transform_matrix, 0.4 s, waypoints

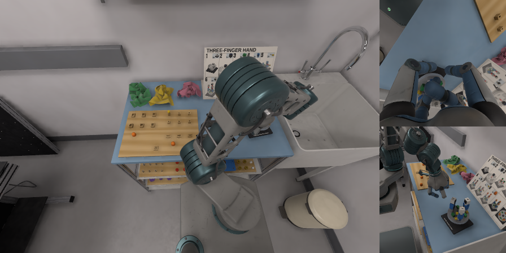R 416 -134 145, 32 10 -94, 95 -4 32, 0, tips 0 -32 158, 20 0 158, 0 -24 98, -20 0 158. Base. Head -2 57. Camera 11 161 731, 55 -2 -83, -3 -100 0
matrix: 0.012 0.948 0.318 0.416 0.994 -0.045 0.097 -0.134 0.106 0.315 -0.943 0.145; gripper: 0.000; thumb: 0.000 -0.032 0.158; index: 0.020 0.000 0.158; middle: 0.000 -0.024 0.098; ring: -0.020 0.000 0.158
base: 0.000 0.000 0.000
head: -0.033 0.987

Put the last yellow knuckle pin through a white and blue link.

matrix: -0.378 0.921 0.094 0.438 0.899 0.390 -0.200 -0.035 -0.221 0.009 -0.975 0.133; middle: 0.000 -0.023 0.099
head: -0.036 0.985
